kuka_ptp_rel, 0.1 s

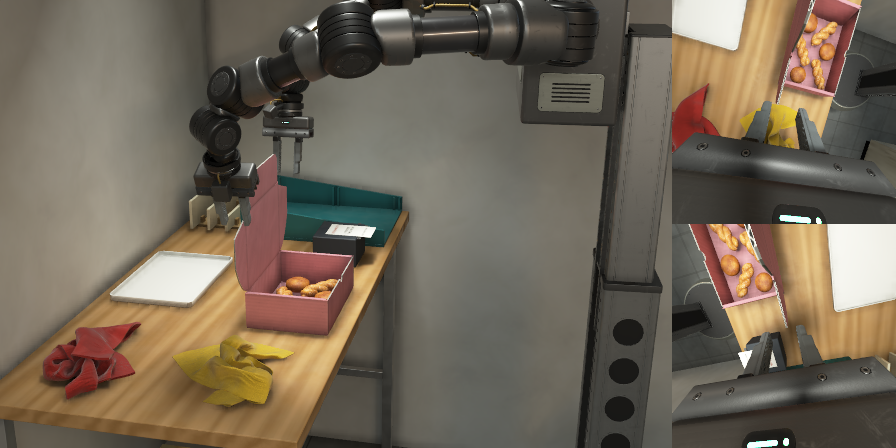R joints 95 5 -128 60 -48 26 -112, 647 -103 263, 1 17 -98, 100 -7 0, 35. L joints 93 22 -134 50 -39 47 -135, 667 279 267, -4 -38 -92, -100 3 3, 35. Torso joints 945. Base. Camera 208 1891 828, 15 -93 -33, -99 -16 0

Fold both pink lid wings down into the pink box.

R: PTP_REL {A1 -0.07, A2 -0.13, A3 -0.02, A4 -0.06, A5 0.01, A6 -0.07, A7 0.08}
L: PTP_REL {A1 -0.13, A2 -0.56, A3 0.60, A4 -0.17, A5 -1.94, A6 -1.65, A7 -1.39}
